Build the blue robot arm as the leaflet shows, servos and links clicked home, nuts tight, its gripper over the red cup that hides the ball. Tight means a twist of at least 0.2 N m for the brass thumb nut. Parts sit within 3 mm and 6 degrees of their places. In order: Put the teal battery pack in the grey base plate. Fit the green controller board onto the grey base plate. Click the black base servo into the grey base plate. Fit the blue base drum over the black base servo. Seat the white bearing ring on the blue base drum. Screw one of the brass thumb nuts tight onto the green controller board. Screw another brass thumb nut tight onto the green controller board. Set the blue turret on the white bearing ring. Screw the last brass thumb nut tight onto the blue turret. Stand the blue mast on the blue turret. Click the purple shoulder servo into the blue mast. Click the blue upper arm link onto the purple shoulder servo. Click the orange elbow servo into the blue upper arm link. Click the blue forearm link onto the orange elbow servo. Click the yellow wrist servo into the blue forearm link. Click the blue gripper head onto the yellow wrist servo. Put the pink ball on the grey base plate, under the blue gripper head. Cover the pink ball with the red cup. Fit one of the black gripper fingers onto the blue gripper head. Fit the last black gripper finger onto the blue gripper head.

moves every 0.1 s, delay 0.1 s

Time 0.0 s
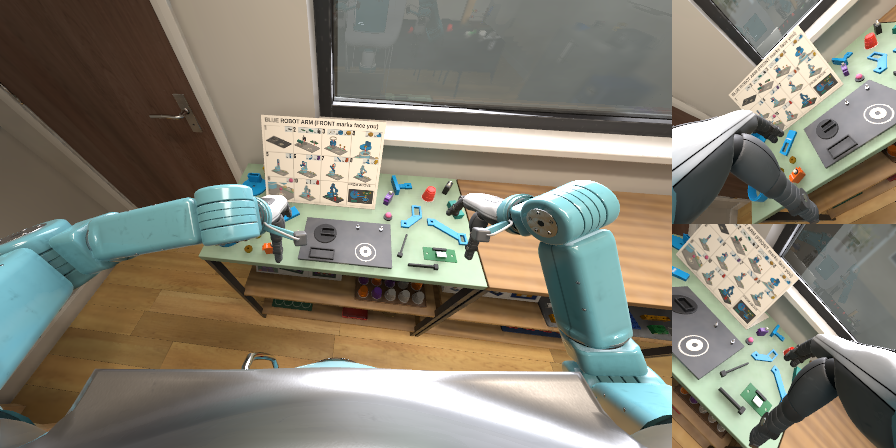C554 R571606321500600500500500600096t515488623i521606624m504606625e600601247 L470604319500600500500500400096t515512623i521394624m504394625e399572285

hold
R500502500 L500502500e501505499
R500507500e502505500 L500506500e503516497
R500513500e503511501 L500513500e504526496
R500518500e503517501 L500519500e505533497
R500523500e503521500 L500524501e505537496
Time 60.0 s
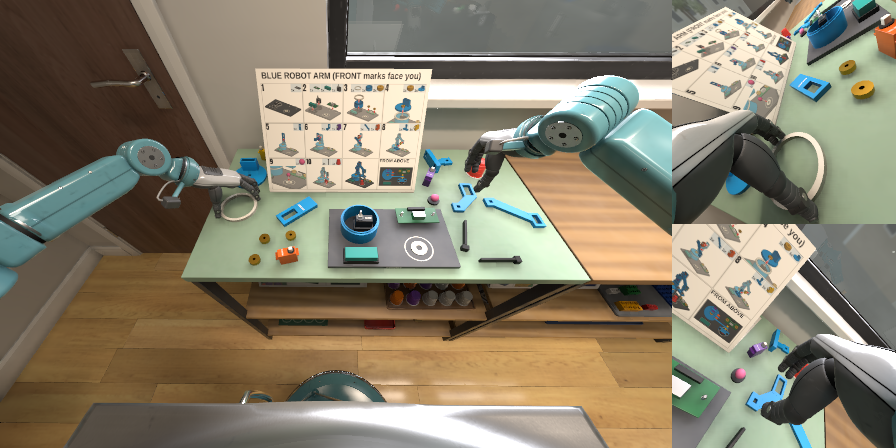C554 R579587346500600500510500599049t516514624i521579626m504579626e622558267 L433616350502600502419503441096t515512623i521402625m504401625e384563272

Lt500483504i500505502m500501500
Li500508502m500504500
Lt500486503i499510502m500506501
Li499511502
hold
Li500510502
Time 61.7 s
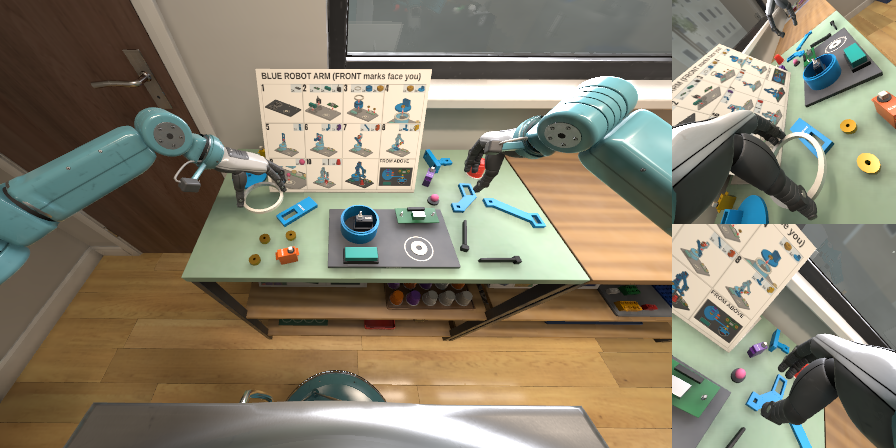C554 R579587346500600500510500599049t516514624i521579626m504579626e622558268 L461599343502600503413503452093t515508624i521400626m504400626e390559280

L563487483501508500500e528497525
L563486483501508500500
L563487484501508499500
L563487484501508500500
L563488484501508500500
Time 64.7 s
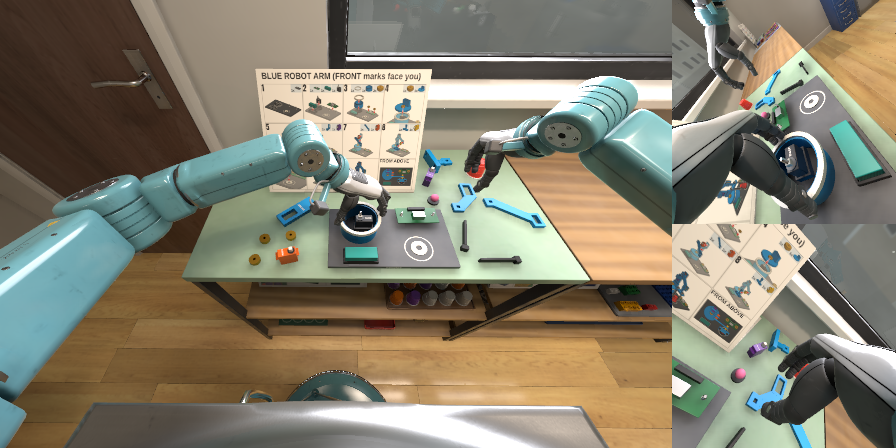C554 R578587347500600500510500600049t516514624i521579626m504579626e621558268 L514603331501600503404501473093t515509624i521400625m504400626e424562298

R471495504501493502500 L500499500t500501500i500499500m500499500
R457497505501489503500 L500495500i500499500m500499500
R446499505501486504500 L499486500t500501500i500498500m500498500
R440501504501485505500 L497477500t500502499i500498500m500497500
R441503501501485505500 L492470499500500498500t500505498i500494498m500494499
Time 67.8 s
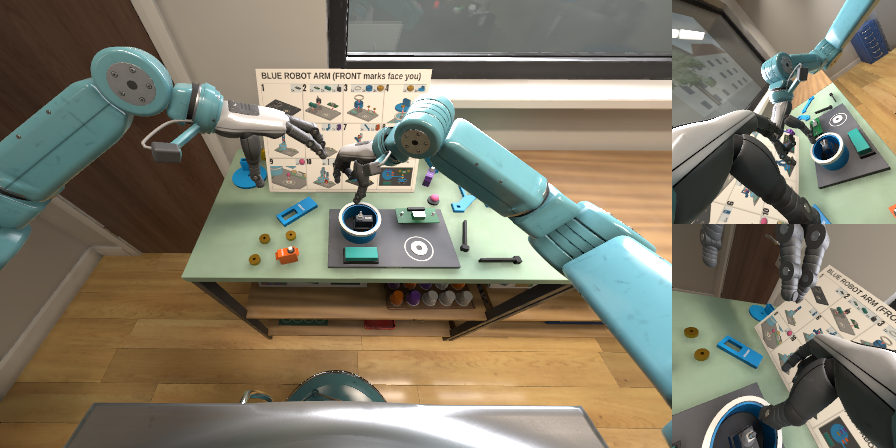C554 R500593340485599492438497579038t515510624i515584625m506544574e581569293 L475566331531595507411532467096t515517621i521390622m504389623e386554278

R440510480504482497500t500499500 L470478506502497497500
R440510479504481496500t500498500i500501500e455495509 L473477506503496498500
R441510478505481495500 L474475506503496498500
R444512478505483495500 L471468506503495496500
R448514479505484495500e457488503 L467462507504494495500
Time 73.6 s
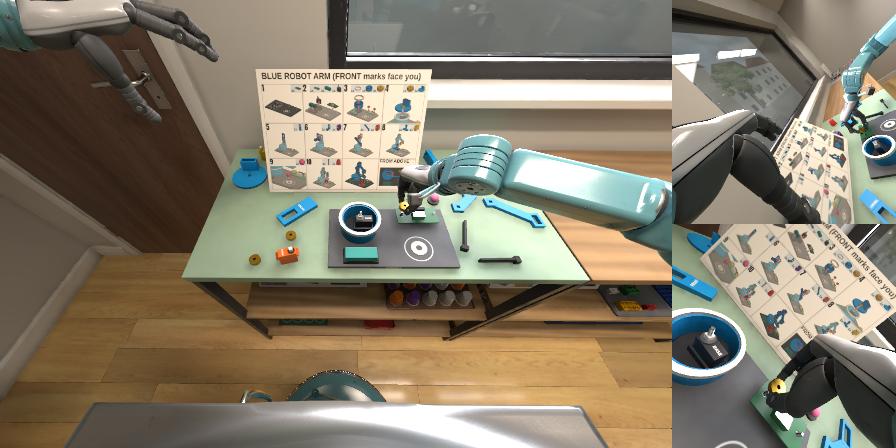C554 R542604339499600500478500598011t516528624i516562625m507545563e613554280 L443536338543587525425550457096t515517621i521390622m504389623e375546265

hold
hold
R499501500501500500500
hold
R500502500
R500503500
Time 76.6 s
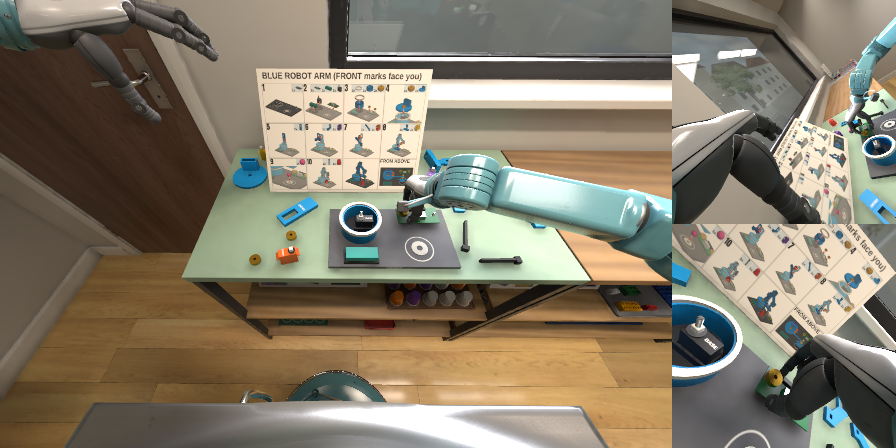C554 R545607339500600500500500600017t516525624i516570625m507544572e610557282 L443536338543587525425550457096t515517621i521390622m504389623e375546265

R466500505i500499500m500500501e475502520
R473499485t506506500e486503510
R493499473t506509500
R520500479t501503500
R534501496m499500501
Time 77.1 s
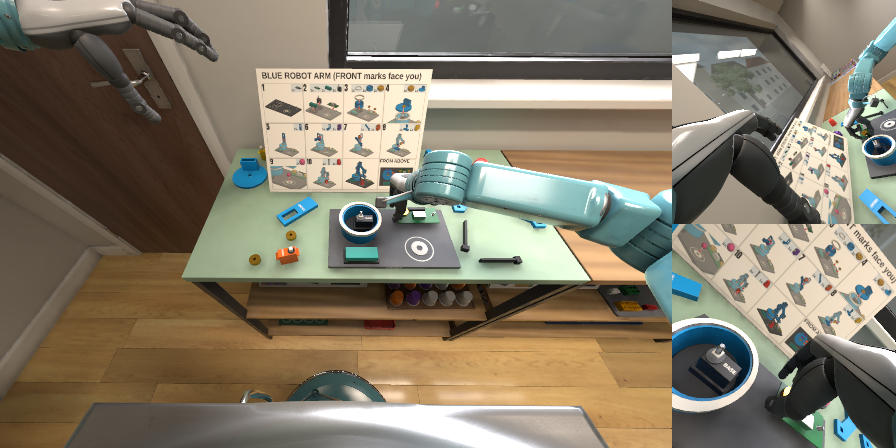C554 R537607335500600500500500600016t516525624i516569625m507544573e608557283 L443536338543586525425550457096t515517621i521390622m504389623e375546265

R527502516t499499500
R509502526m500500501
R481499521i499497500
R466500505i499499500e475502520
R473499485t506506500
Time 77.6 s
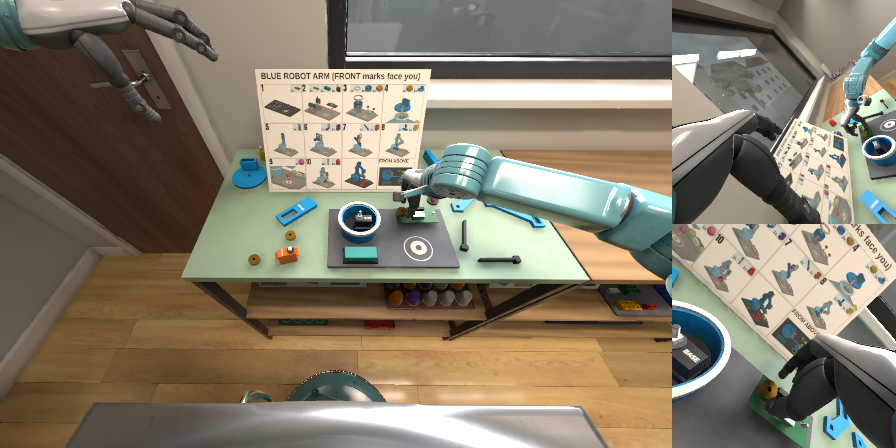C554 R541607342500600499500501600024t508517624i515569625m506544574e605557286 L443536338543587525425550457096t515517621i521390622m504389623e375546265

R493499473t507509500
R520500479t502503500
R534501496
R527502516t499499500i499499500
R509502526i499492499
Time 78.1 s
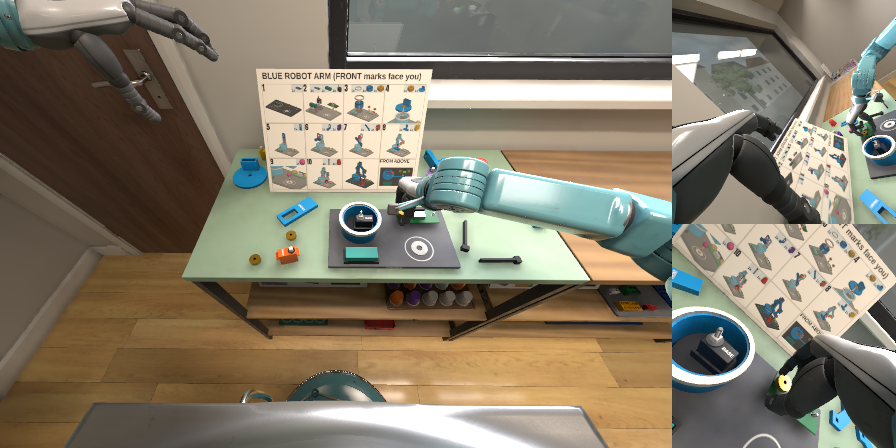C554 R545607336500600500499500600018t516525624i515574626m506544574e612557280 L443536338544586525425550457096t515517621i521390622m504389623e375546265

R482499521e480499518
R466500505i500499500e475501520
R473499485t505506500
R493499474t506509499
R520500479t502503500
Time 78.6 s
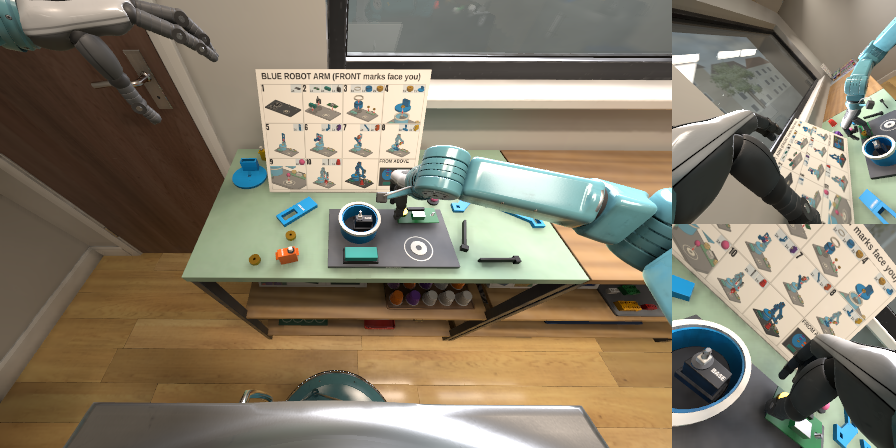C554 R536607338500600500500500600018t514523625i515569626m506544574e606558285 L443537338543586525425550457096t515517621i521390622m504389623e375546265

R534501495
R527502516t499499500i499499499
R508502526i499492499
R481499521e480500519
R467500505i500499500e476502520
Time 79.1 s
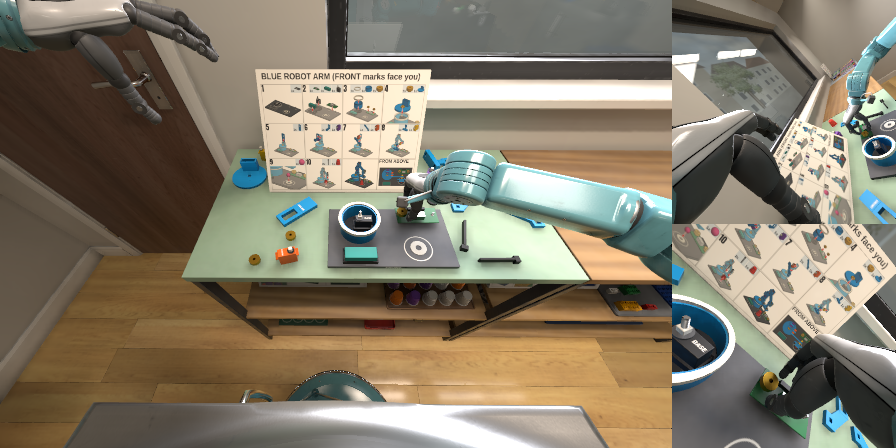C554 R544608342500600499500501600019t513522625i515569626m506544574e608557284 L443536338543587525425550457096t515517621i521390622m504389623e375546266

R473499485t506506500e487503510
R493499474t507509500
R520500479t502503500
R534500496
R527502516t499499500
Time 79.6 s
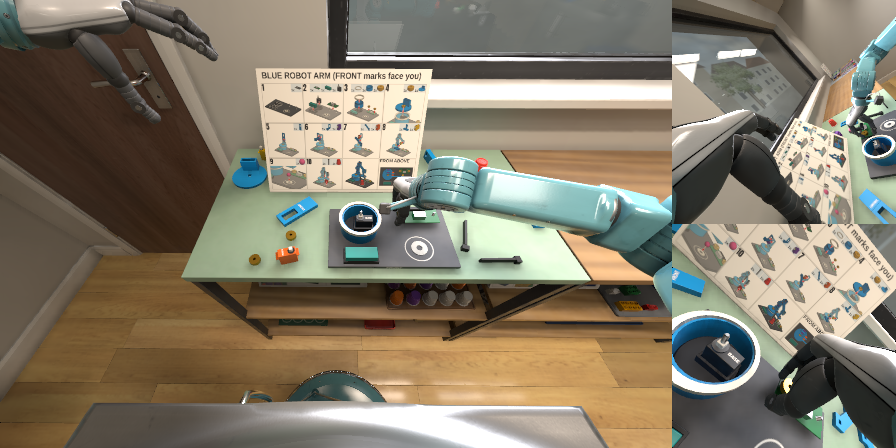C554 R540607335499600501499499600019t516525625i516575626m506544574e611557281 L443536338544586525425550457096t515517621i521390622m504389623e375546265

R508502526i499492499
R481499520e480500518
R466499505i500499500e475502520
R473499485e486503509
R493500474t506509499i500501500e504503496
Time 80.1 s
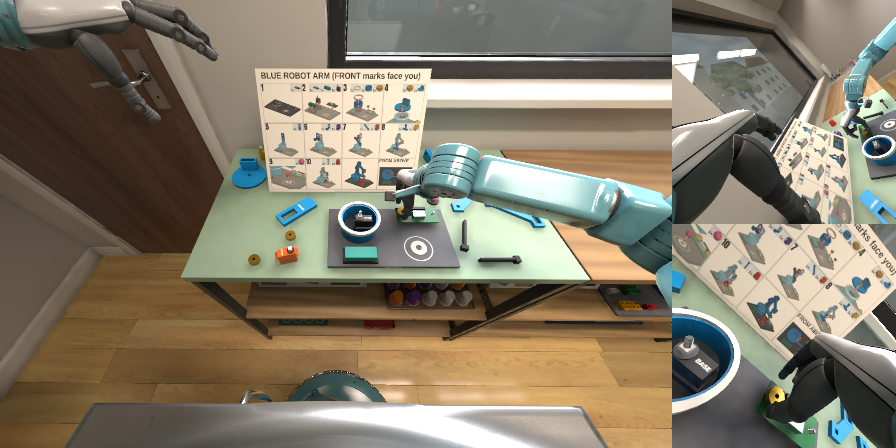C554 R537607342500600500499500600021t513520625i515569626m506544574e604557286 L443536338543587525425550457096t515517621i521390622m504389623e375546265

R520501479t502503500e521499483
R535501493t500501500e528494478
R530500501t499499500
R515501499i499491499
Ri500494499
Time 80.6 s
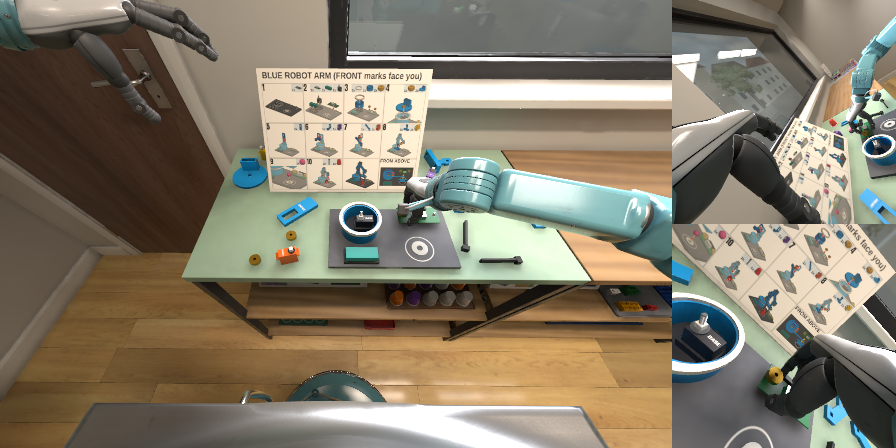C554 R546607335500600500499500600018t515525625i516573626m506544574e613555279 L443536338543587525425550457096t515517621i521390622m504389623e375546265

Ri499494499
R502501502i499494499
R500501515500501500500i499494499
R495501527i499494499
R480500521
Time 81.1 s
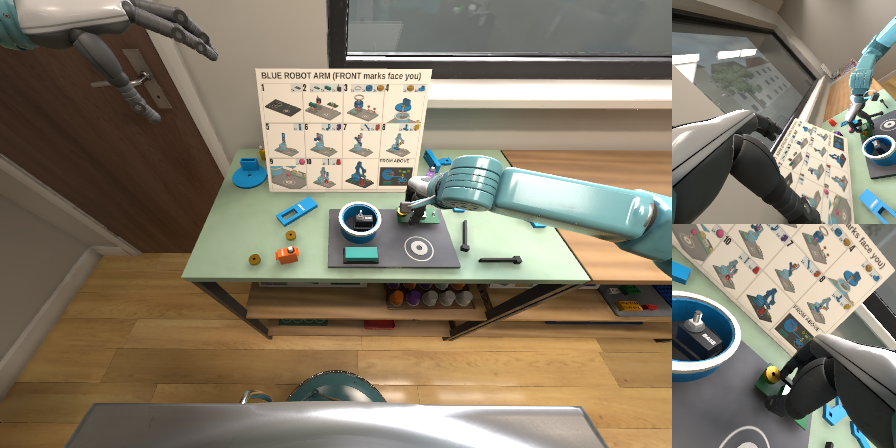C554 R545607339500600500500500600015t515524624i515566625m506544574e610556282 L443536338543586525425550457096t515517621i521390622m504389623e375546265

R467500505i500502500
R473499485t506506500i500504501
R492499474t506509499e503500497
R519500479t502503499i500502500
R534500496
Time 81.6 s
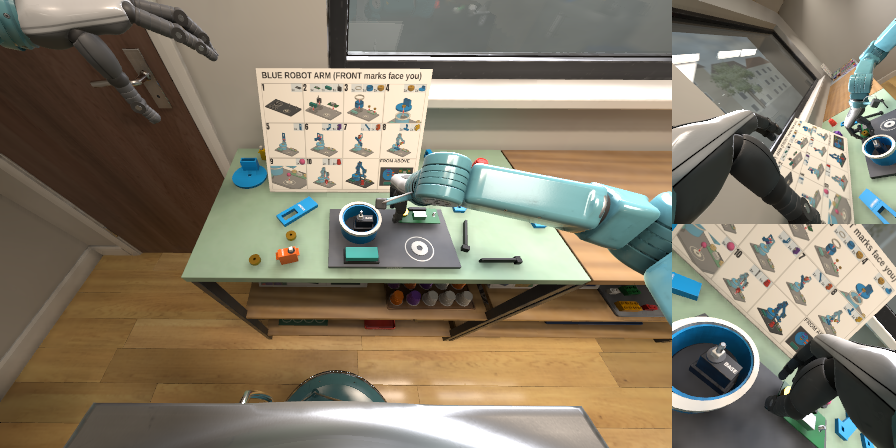C554 R537607335500600500500500600016t516525624i515569626m506544574e608557283 L443536338543586525425550457096t515517621i521390622m504389623e375546265

R527501516t499499500
R509501526i499492499
R482499521
R466500505i500499500
R473500485t506505500e486502510
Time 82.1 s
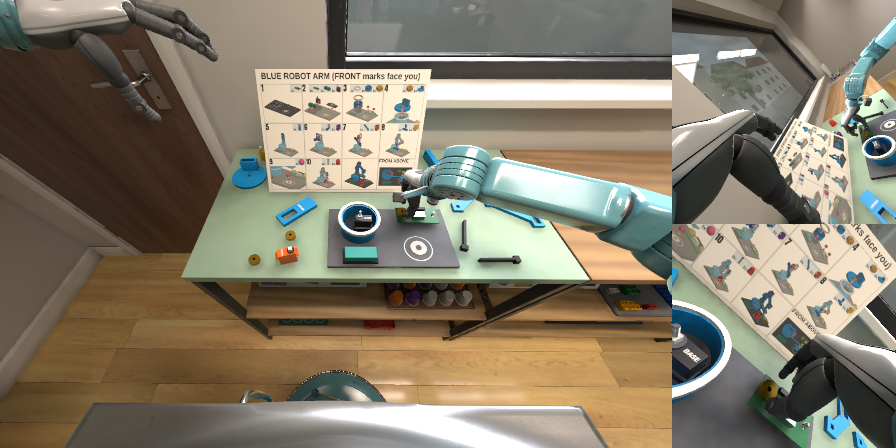C554 R541608342500600499500501600024t508517624i515569625m506544574e605558286 L443536338543587525425550457096t515517621i521390622m504389623e375546265

R493500474t507509500
R519500480t502503500
R534500495
R527501516t499499500i499499500
R508501526i499492499
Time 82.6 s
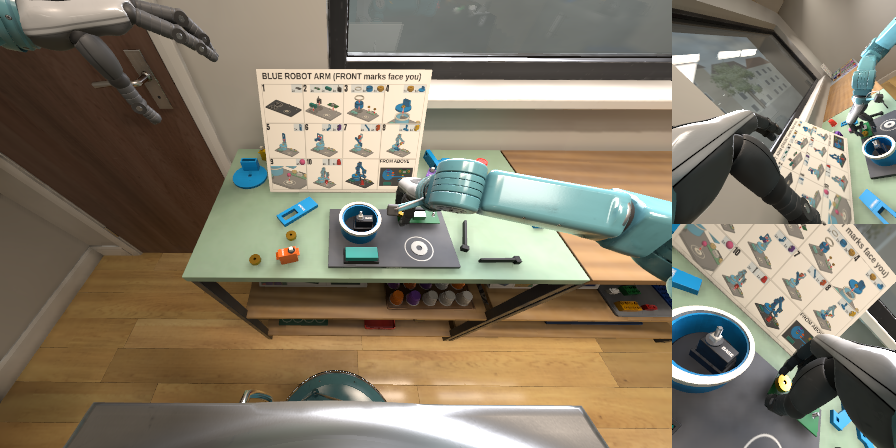C554 R545608336500600500500500600018t516525624i516574626m506544574e612556280 L443537338544586525425550457096t515517621i521390622m504389623e375546265

R481499521
R467500505i500499500e475502520
R473499485t506506500
R493500473t506509499
R520500479t502503500
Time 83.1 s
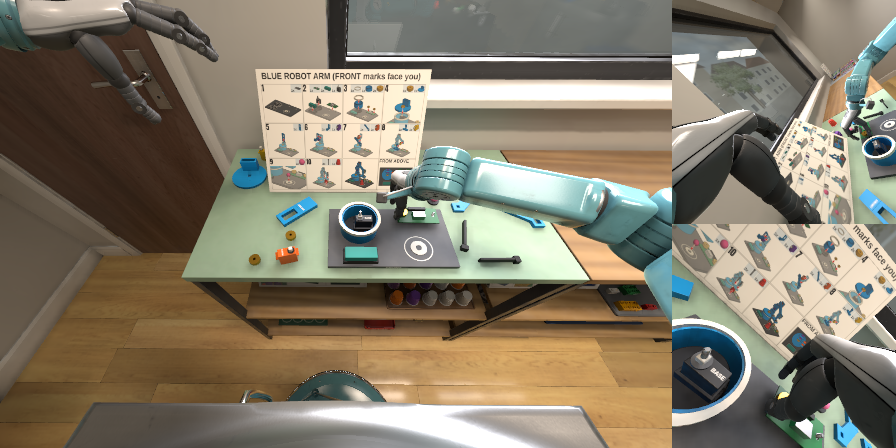C554 R536608338500600500500500600018t515523625i515569626m506544574e606557285 L443537338543587525425550457096t515517621i521390622m504389623e375546265

R535500496t500501500
R527501517t499499500
R508501526
R481499520e480499519
R467500505
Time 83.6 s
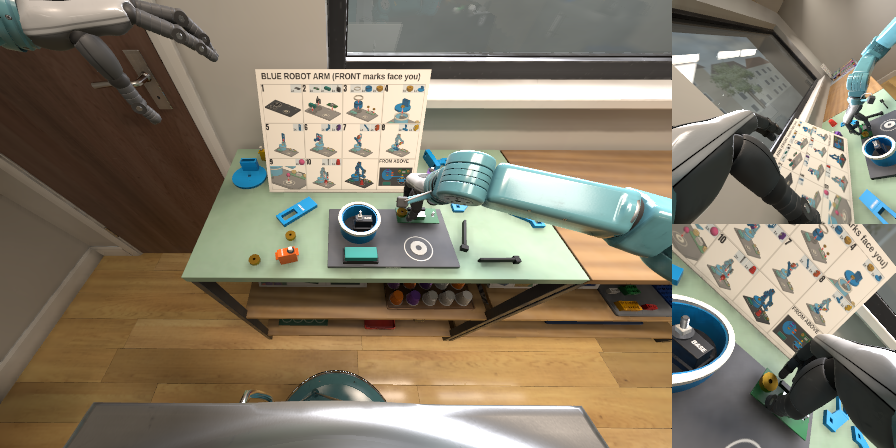C554 R544608342500600500500500600020t513522624i515569626m506544574e608556284 L443536338543587525425550457096t515517621i521390622m504389623e375546266

R473500485t506506500
R493500473t506509500
R520500479t502503500
R534500496t500501500
R527501517t499499500
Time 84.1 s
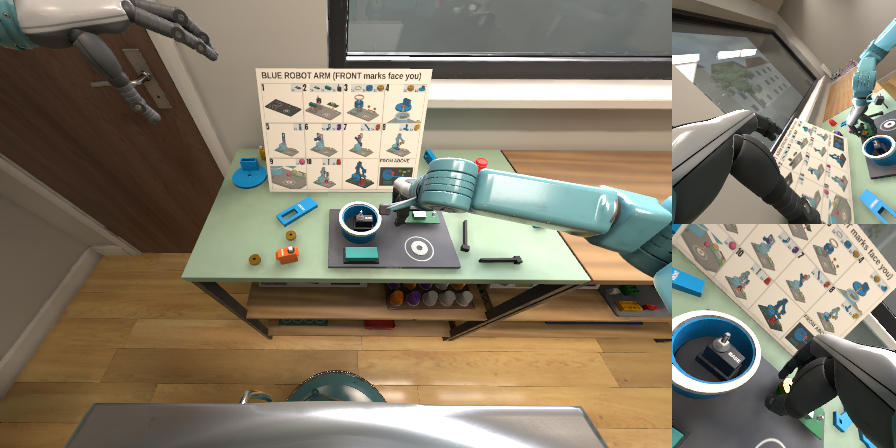C554 R540607335499600501499499600018t516525624i517574626m506544574e611557281 L443536338543586525425550457096t515517621i521390622m504389623e375546265

R509502526e495495506
R482499520
R466500504
R473499485t506505500
R493500474t506509499
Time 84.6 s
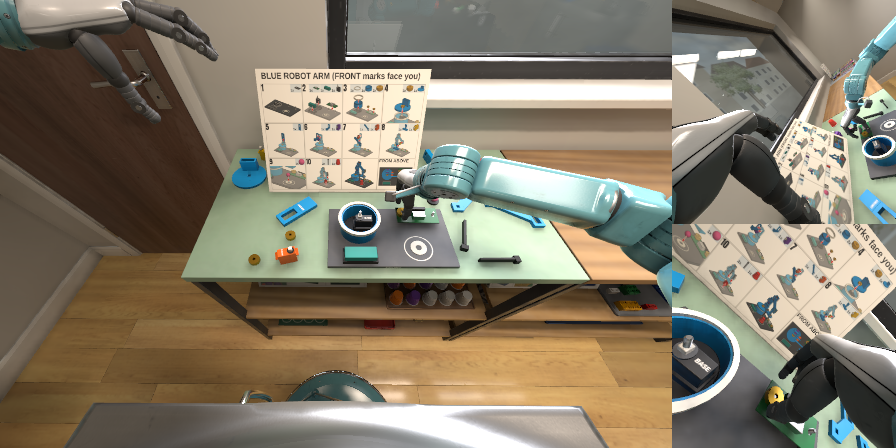C554 R537607341500600500500500600021t513520625i515569626m506544574e604557286 L443536338543587525425550457096t515517621i521390622m504389623e375546265

R520500480t502503500
R534500496t500501500e526492480
R527501516t499499500e513491491
R508502526
R481500520
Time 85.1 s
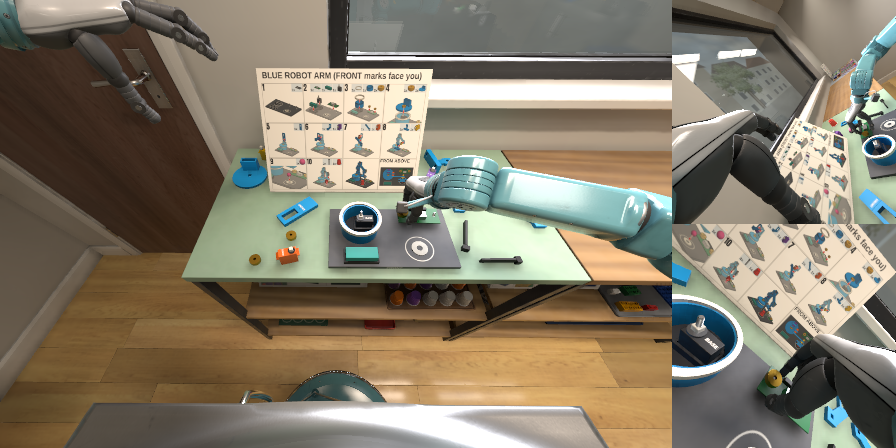C554 R545608339500600500500500600017t515525624i515570626m506544574e610556282 L443536338543586525425550457096t515517621i521390622m504389623e375546265

R466500505
R473499485
R492499474t510510500
R520500479t503503500
R534500494500498500500t500501500e527491479
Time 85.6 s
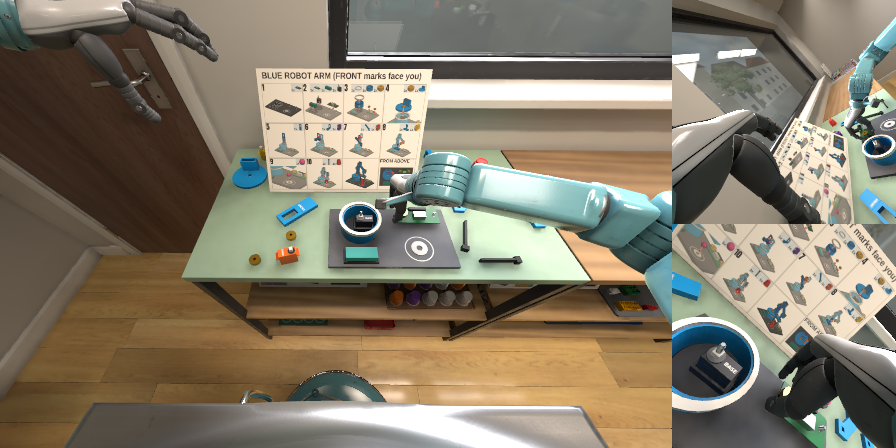C554 R538608335500600500500500600016t516525624i515569626m506544574e608558283 L443536338543586525425550457096t515517621i521390622m504389623e375546265

R524501509500489499500t499499500e519489486
R512502516500481498500i497496499
R496504509501473500500i498495499
R492502503503473501500
R496501500503483501500
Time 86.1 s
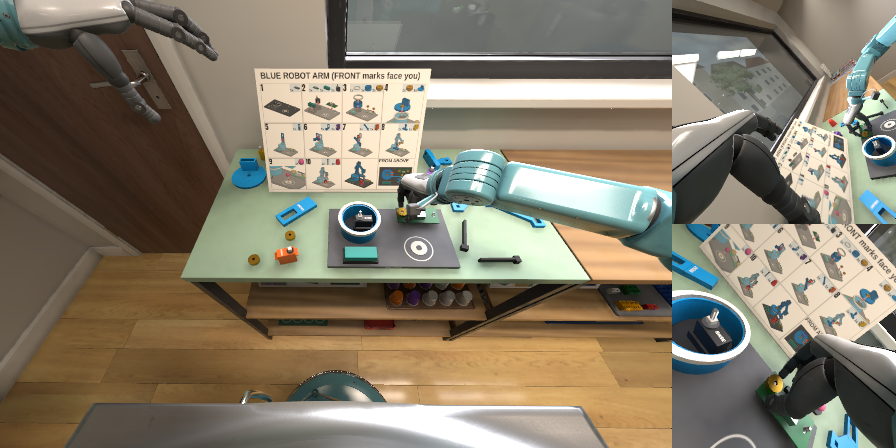C554 R542608339500600502468498595017t516524624i515569625m506544574e615554278 L443536338543587525425550457096t515517621i521390622m504389623e375546265

Ri501500500
Ri501500500
hold
R500500500500502500500
R500501500500510500500i499500500
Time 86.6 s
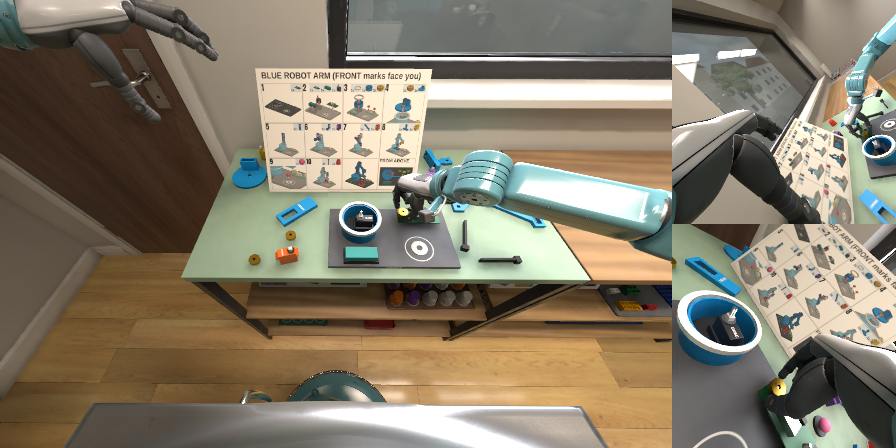C554 R542608339499600504460496591017t516524625i516569625m506544574e615554277 L443536338543586525425550457096t515517621i521390622m504389623e375546265

R500501499500517500500
R500500499500513500500
hold
R500500500500501500500
hold
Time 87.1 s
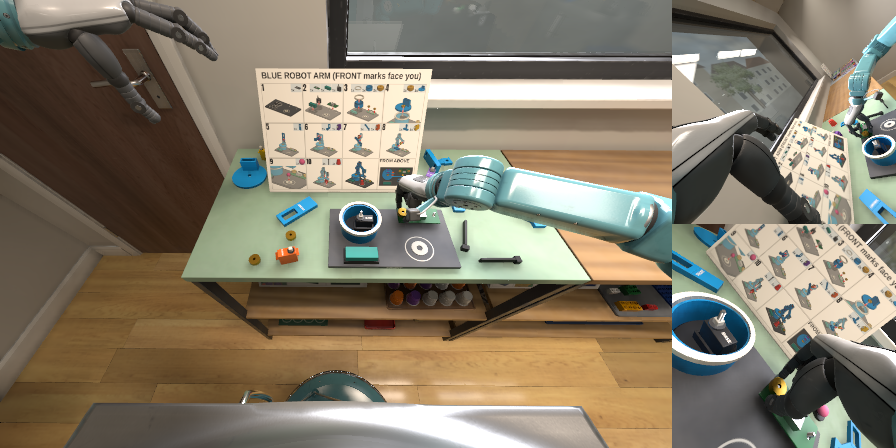C554 R542608339499600504476496597017t516524625i515569625m506544574e613556279 L443536338543587525425550457096t515517621i521390622m504389623e375546265

hold
Rt499503500i500497500
Rt499505500i500495500
Rt500505500i500495500
Rt500505500i500494500
Rt500501500i500498500
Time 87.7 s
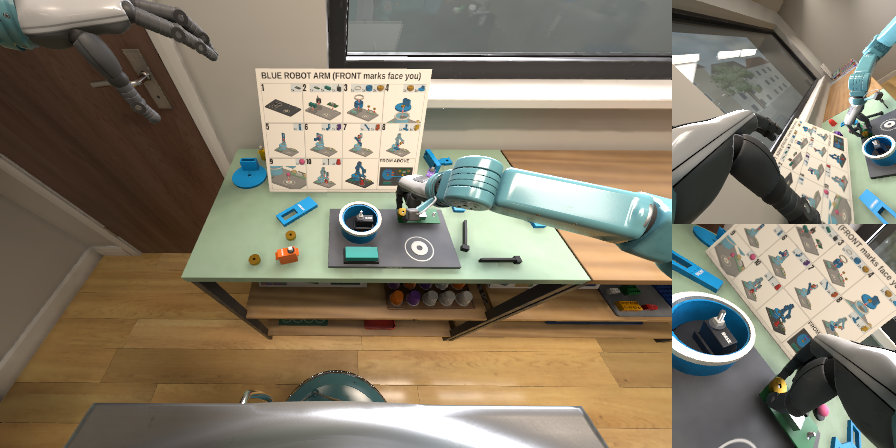C554 R542608339499600504476496597010t515529625i515565626m506544574e613556279 L443536338543587525425550457096t515517621i521390622m504389623e375546265

Rt501513496i502486496m500500498
Rt503526490i505474489m500500497
Rt504535484i507466483m500500497
Rm500500497
Ri504466483m500500497
Rm500500497
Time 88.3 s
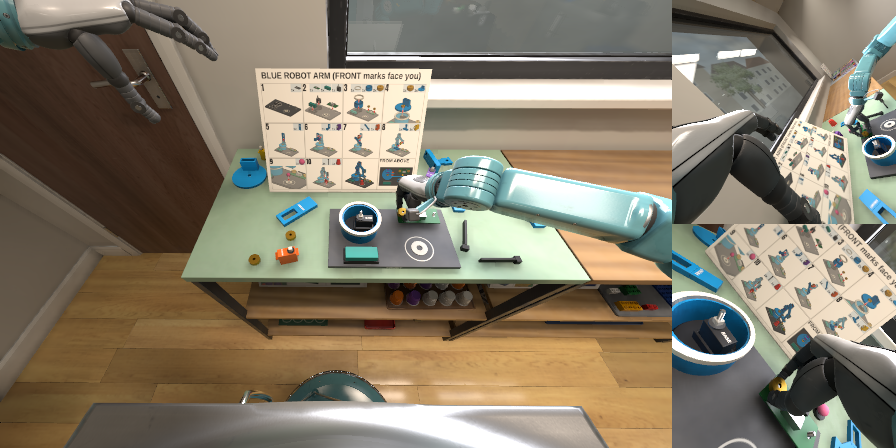C554 R542609339499600504476496597007t515531624i515563625m507544570e614556279 L443536338543587525425550457096t515517621i521390622m504389623e375546265

Rm500500497
hold
R500500501500501500500m500500497
R500500500500507500500
R499499500500513500500m500500497
R499500500500516500500e491501508
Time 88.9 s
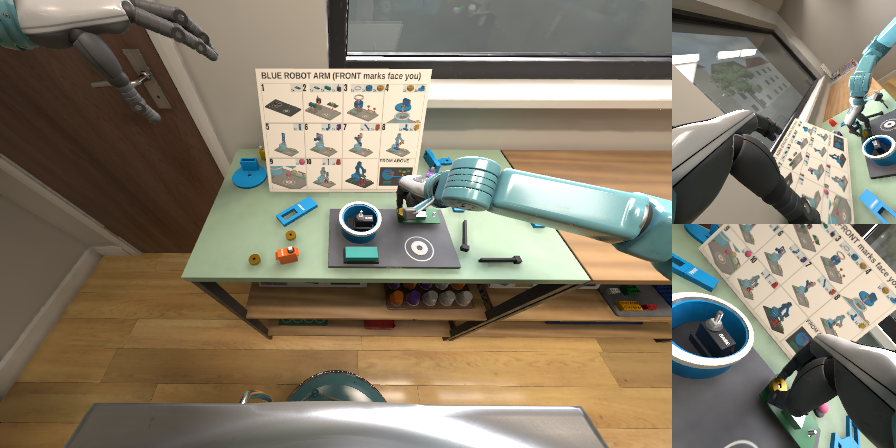C554 R542609339499600504485496599007t513531624i516563625m507544565e612557280 L443536338543587525425550457096t515517621i521390622m504389623e375546265

R499500500500516500500
R500499500500517500500t508534485m500501499
R500500501500517500500
R500500501500517500500
R500499500500517499500t513534485
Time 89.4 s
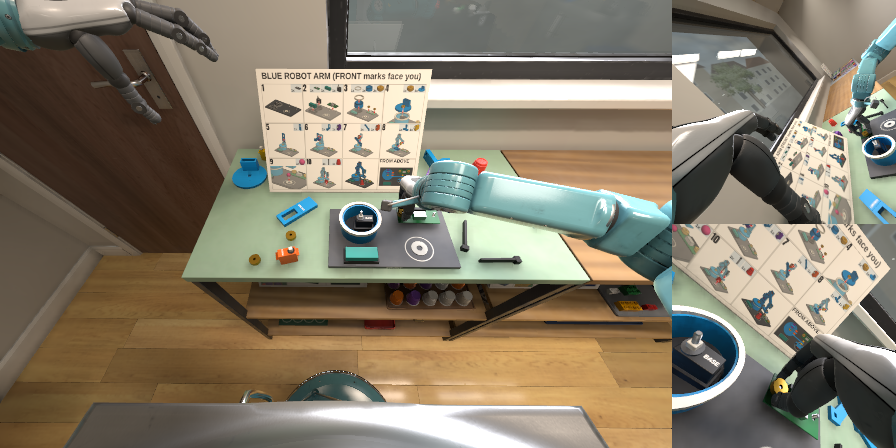C554 R541609339500600504515496599007t508531623i517562625m507545563e606559284 L443536338543587525425550457096t515517621i521390622m504389623e375546265

R501500500500517499500
R501500500500517500500
R500499500500517500500t516534485i505468484
R500499500499517500500
R500500500499517500500t517535484e485501509
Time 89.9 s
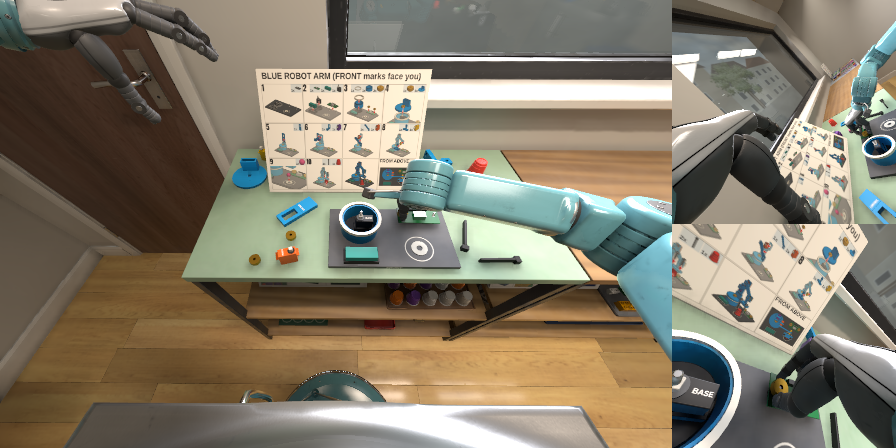C554 R541609339501600503544497590007t508531623i517562625m507545563e598562288 L443536338543587525425550457096t515517621i521390622m504389623e375546265

R500500500500516499500
R500499499500510499500
Rt519535484
R500499499500502500500
hold
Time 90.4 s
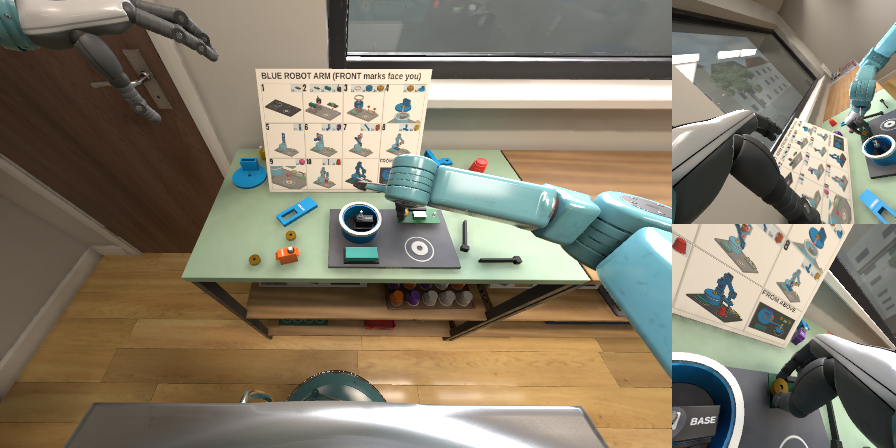C554 R541609339502600503557496582007t507531623i517562625m507545563e595563290 L443536338543587525425550457096t515517621i521390622m504389623e375546265

Rt520535483
Rt515527490i503475489
Rt506510498i500491497
Rt500499500i500501500
Rt500499500i500501500
R501500499t501498500i500501500
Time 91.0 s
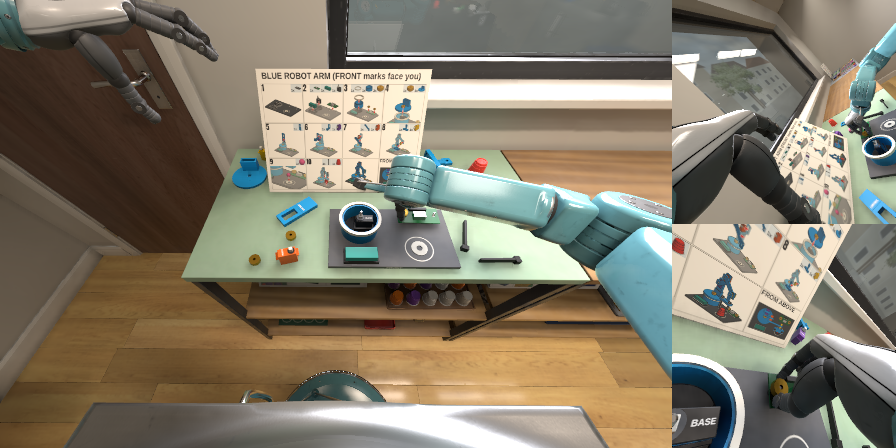C554 R541609339502600503557496582009t506530623i517564626m507545563e594563291 L443536338543587525425550457096t515517621i521390622m504389623e375546265

R501500499500496500500t501498500i500501500
R501500499500492500500t502494500i500505500m500500502
R501500499500491500500t505495500i499506499m500499505
R501500499500491500500t506497501m500500506
Rt505499501i498501500m500500506
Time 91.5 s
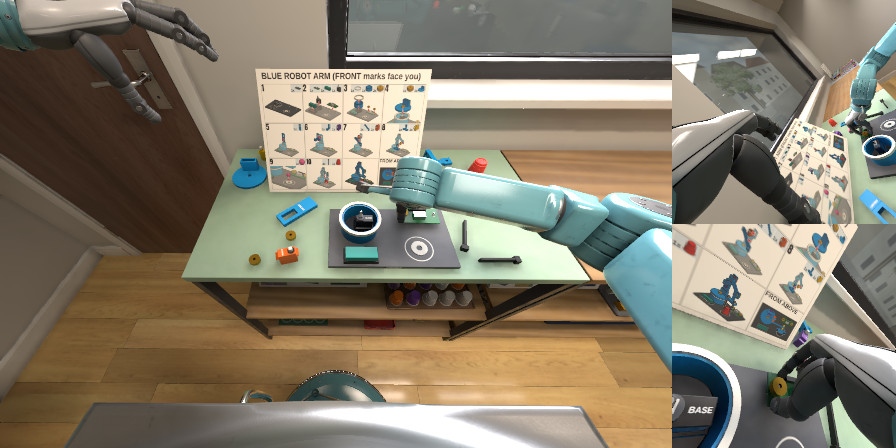C554 R542609339502600503549496587018t510524624i517570625m507544567e598562289 L443536338543586525425550457096t515517621i521390622m504389623e375546265

Rt503500501m500500505
Rt502501500i499498500m500499504
Rm499499503
R500499500t501497500i500502500
R500495500t501491500i500508500m500500501
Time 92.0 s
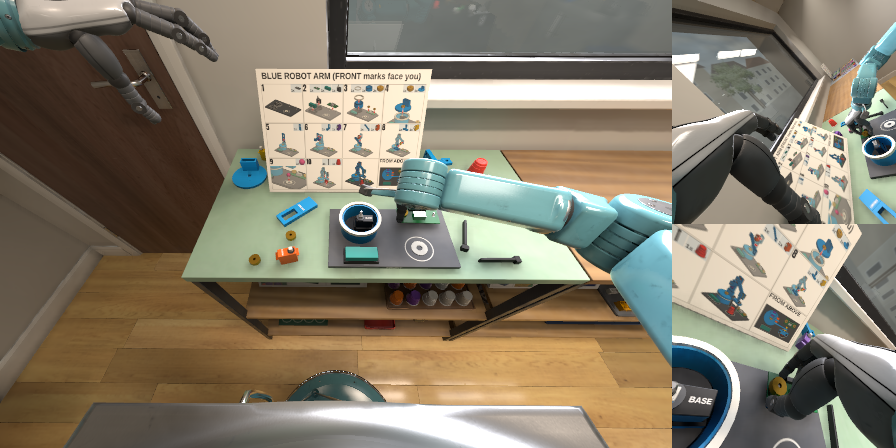C554 R542609339502600503546496589018t515524624i515570625m506543574e598562289 L443536338543587525425550457096t515517621i521390622m504389623e375546265

R500489500t500487500i500513500
R500482500t500490500
R497477499500497500500t500494500
R489478498499491500500
R479482496500483501500e499488504
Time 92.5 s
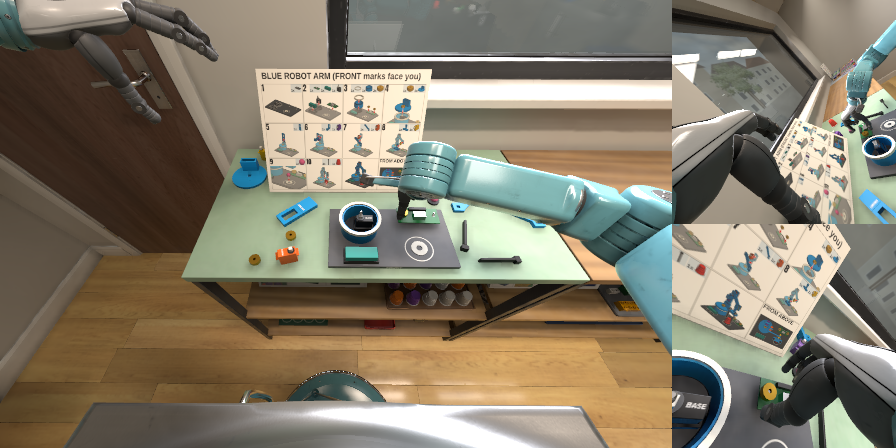C554 R540599338502600503541496591037t515511624i515583625m506543574e598558290 L443536338543586525425550457096t515517621i521390622m504389623e375546265

R468488493500475501500
R461493491500470501500
R455496490500468500500
R452497490500467500500
R450498489500467500500e483496510
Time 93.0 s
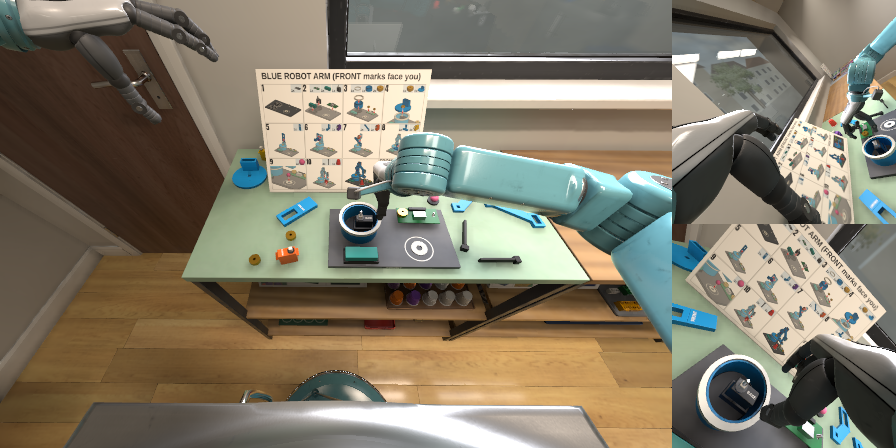C554 R519595334499600503489497599037t515511624i515583625m506543574e594556293 L443536338543587525425550457096t515517621i521390622m504389623e375546265

R448499488499467499500e478495512
R446502489499467499500e473497512
R445505491499467499500
R446509492499468500500
R448511493499468500500
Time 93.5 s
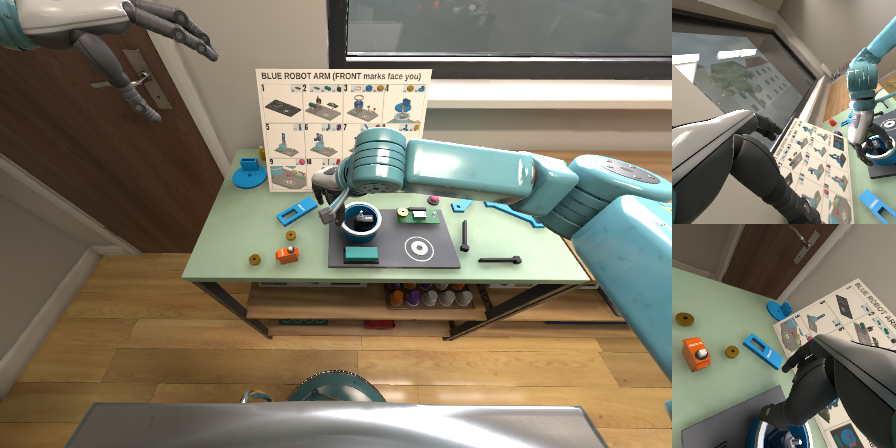C554 R491597328500600502434499575037t515511624i515583625m506543574e579555299 L443536338543587525425550457096t515517621i521390622m504389623e375546265

R451513495499469500500
R456515496499471501500
R470518497499480501500
R484519499499489501500
R494517500
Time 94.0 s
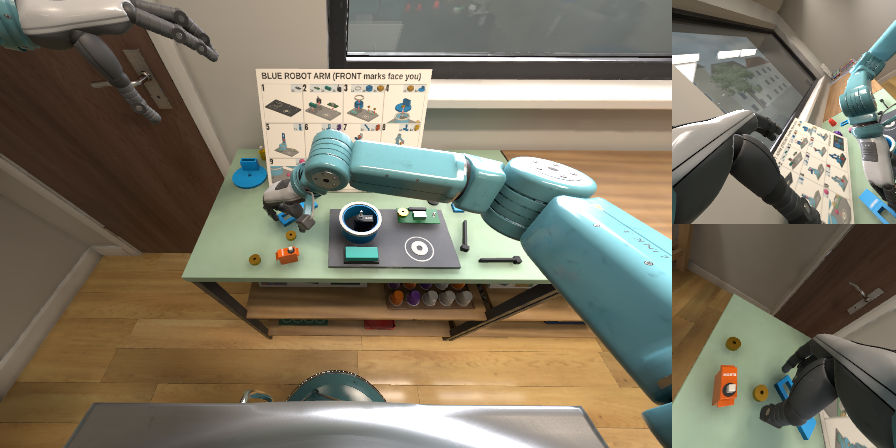C554 R472605326500600500409500541037t515511624i515583625m506543574e565558301 L443536338543587525425550457096t515517621i521390622m504389623e375546265

R498513500500499500500
R500508500
hold
hold
hold
R501504500t500507500i500495500e502499500
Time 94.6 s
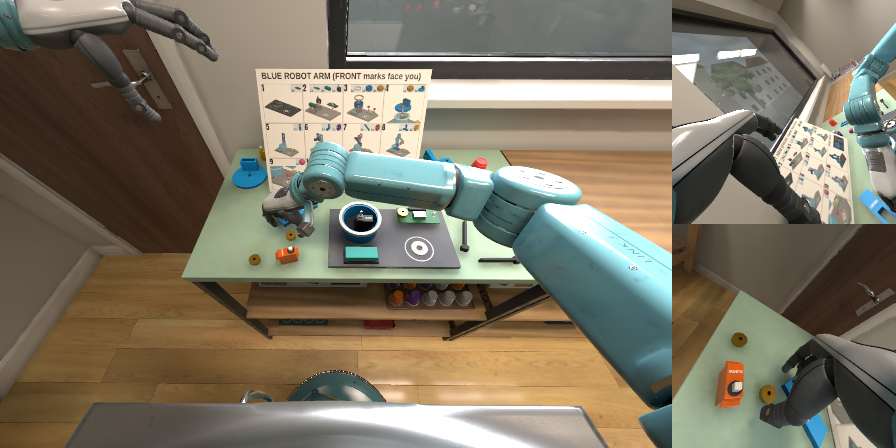C554 R471609326500600500409500540037t515511624i515583625m506543574e564560300 L443536338543587525425550457096t515517621i521390622m504389623e375546265

R502508500
R502511500i500495500
R501512500t500504500i500495500
R500510500t500503500i500495500
R500507500t500504500i500495500
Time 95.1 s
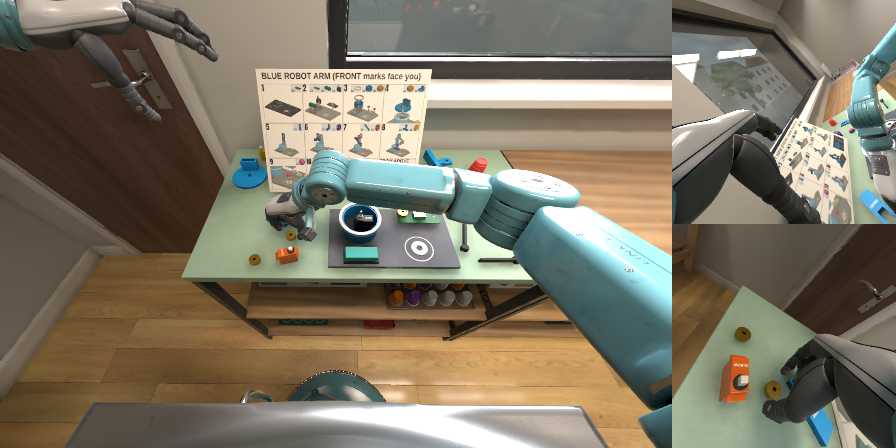C554 R472614326500600500409500541026t515518625i515576625m506543574e564562299 L443536338543587525425550457096t515517621i521390622m504389623e375546265

Rt500504500i500495500
R500501500t500504500i500496500
Rt500504500i500495500
Rt500505500i500495500
Rt500505500i500495500
